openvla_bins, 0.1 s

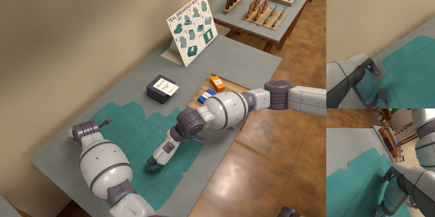R -32 218 1000, -37 35 86, -58 64 -51, 59, tips 19 3 153, 20 111 154, 8 54 93. L -353 164 1056, 2 63 77, 81 45 -39, 30, tips 24 -23 133, 24 -93 135, 8 -54 93. Base. Camera 942, 1 -62 -79

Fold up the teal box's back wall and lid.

128 129 129 128 128 128 122 129 129 128 128 128 128 128 128 128 128 129 129 128 128 128 63 128 128 128 128 128 128 128 128 128 128 128 128
